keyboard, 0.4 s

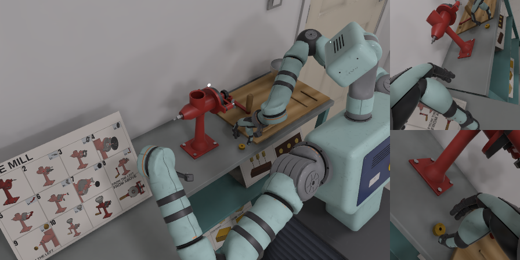R 179 910 974, -1 100 -1, -71 0 70, 40, tips 13 13 105, 20 65 105, 5 66 105. L -73 796 678, 0 100 0, -1 0 -100, 81, tips 13 10 103, 18 -89 104, 3 -89 105. Base. Camera 1779, 0 67 75, 100 0 0

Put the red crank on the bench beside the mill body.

R> d4 r13 w2 e16 j1
